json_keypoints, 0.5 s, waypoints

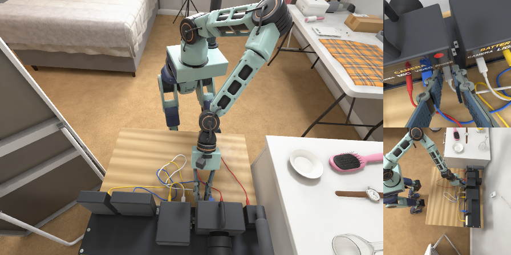R 637 -168 65, 58 -22 -79, -36 -93 0, 20. Camera 807 -303 735, -57 24 -79, 32 95 6
{"arm": {"points": [567.4, -141.5, 159.5, 643.6, -149.5, 65.0, 629.4, -186.9, 65.2]}}

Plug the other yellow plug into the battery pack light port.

{"arm": {"points": [538.3, -132.8, 189.3, 615.0, -139.8, 95.0, 601.2, -177.4, 95.2]}}
